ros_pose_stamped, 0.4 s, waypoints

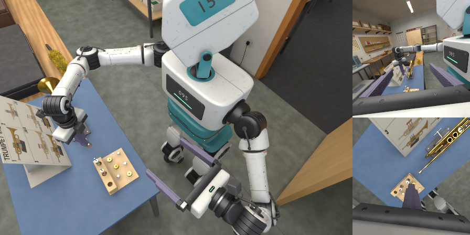R 518 -194 220, 0 1 -100, -86 -52 0, 0. L 358 157 450, 10 -99 -13, -99 -9 -6, 128. Base. Camera 508 326 995, -40 -39 -83, -74 67 4
right_pose: {position: {x: 0.5180, y: -0.1940, z: 0.2196}, orientation: {x: -0.871, y: 0.491, z: 0.000, w: 0.003}}
right_gripper: {position: 0.0000}
left_pose: {position: {x: 0.3578, y: 0.1570, z: 0.4501}, orientation: {x: 0.541, y: -0.523, z: 0.502, w: 0.426}}
left_gripper: {position: 0.1280}
base: {forward: 0.0000, left: 0.0000, turn_left: 0.000}

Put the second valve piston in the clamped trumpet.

right_pose: {position: {x: 0.5189, y: -0.1804, z: 0.1837}, orientation: {x: -0.876, y: 0.483, z: 0.000, w: 0.004}}
right_gripper: {position: 0.0240}
base: {forward: -0.0001, left: 0.0000, turn_left: 0.000}
